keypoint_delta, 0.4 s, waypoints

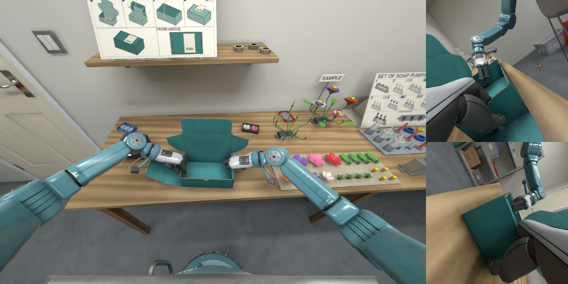R 85 564 356, -20 89 40, -98 -19 -5, 4, tips 15 39 122, 21 58 124, 5 58 124. L -136 551 318, 25 96 -11, -97 24 -10, 0, tips 15 -44 124, 16 -57 126, 7 -46 62. Base. Head 0 48. Camera 586, 0 74 67, 100 0 0

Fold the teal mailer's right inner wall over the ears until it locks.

R506512498482491510491491509t500504499i500500500m499497499 L500506500498500497498500497t502494498i501510497m499500501 B500500500 E500499
